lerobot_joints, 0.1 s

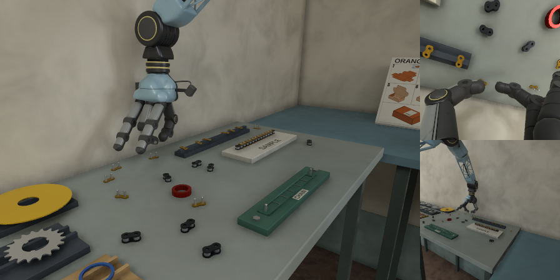R joints 13 58 25 80 -22 48 -94, 839 51 916, -3 8 -100, -35 93 8, 19, tips 0 -22 158, 30 125 157, 0 20 160, -30 125 157. Torso joints 605. Camera 221 524 1159, 65 -70 -30, -74 -68 0
{"j1.pos": 12.9, "j2.pos": 58.2, "j3.pos": 24.7, "j4.pos": 80.4, "j5.pos": -22.3, "j6.pos": 47.9, "j7.pos": -93.6, "grip.pos": 12, "thumb_x.pos": 0.0, "thumb_y.pos": -21.7, "thumb_z.pos": 157.6, "index_x.pos": 30.3, "index_y.pos": 125.0, "index_z.pos": 156.7, "middle_x.pos": 0.0, "middle_y.pos": 20.1, "middle_z.pos": 159.8, "ring_x.pos": -30.3, "ring_y.pos": 124.6, "ring_z.pos": 157.0, "t1.pos": 604.7}

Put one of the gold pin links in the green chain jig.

{"j1.pos": 15.2, "j2.pos": 61.0, "j3.pos": 29.8, "j4.pos": 76.8, "j5.pos": -27.8, "j6.pos": 52.3, "j7.pos": -113.4, "grip.pos": 12, "thumb_x.pos": 0.0, "thumb_y.pos": -21.1, "thumb_z.pos": 157.3, "index_x.pos": 30.3, "index_y.pos": 125.8, "index_z.pos": 156.5, "middle_x.pos": 0.0, "middle_y.pos": 20.2, "middle_z.pos": 159.7, "ring_x.pos": -30.3, "ring_y.pos": 125.7, "ring_z.pos": 156.6, "t1.pos": 604.7}
